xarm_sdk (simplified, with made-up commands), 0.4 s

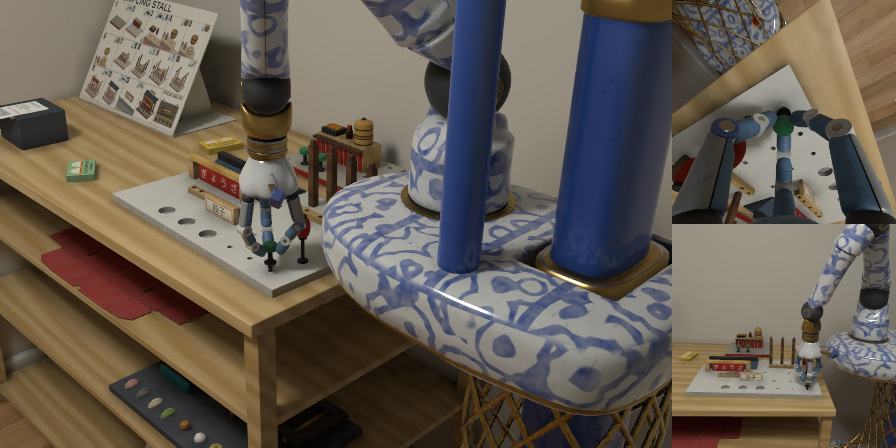R 316 132 62, 0 0 -100, 88 47 0, 18, tips 0 -18 146, 15 8 146, -15 8 147. Base. Camera -579 870 647, 64 -63 -43, -70 -72 1
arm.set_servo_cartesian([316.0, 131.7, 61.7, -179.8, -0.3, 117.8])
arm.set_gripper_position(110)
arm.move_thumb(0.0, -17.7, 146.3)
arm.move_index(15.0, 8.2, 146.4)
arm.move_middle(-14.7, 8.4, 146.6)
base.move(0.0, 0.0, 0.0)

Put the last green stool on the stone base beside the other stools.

arm.set_servo_cartesian([326.4, 113.9, 130.2, -179.8, -0.2, 117.7])
arm.set_gripper_position(23)
arm.move_thumb(0.0, -9.8, 142.6)
arm.move_index(4.7, 3.0, 141.0)
arm.move_middle(-4.3, 3.0, 141.1)
